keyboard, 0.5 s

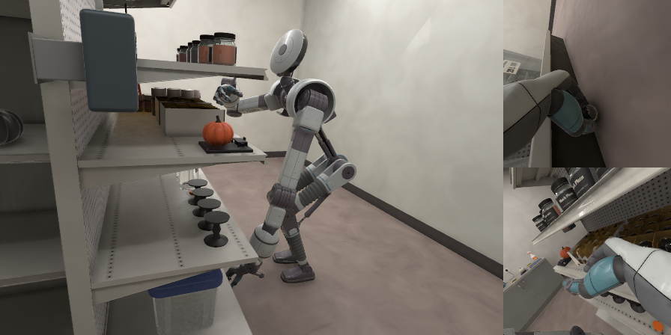R -87 134 1597, 56 44 -70, -76 -7 -65, 60, tips 62 30 150, 30 90 154, 6 130 154. L -72 1188 1479, -54 80 -28, 39 -6 -92, 20, tips 21 -29 154, 23 -85 155, 8 -54 93. Camera 1217, 2 29 96, 100 -7 0

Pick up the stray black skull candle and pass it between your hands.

R> x1 L> x17 thumb 1 -11 -3 index 2 11 -3 middle 0 0 -8
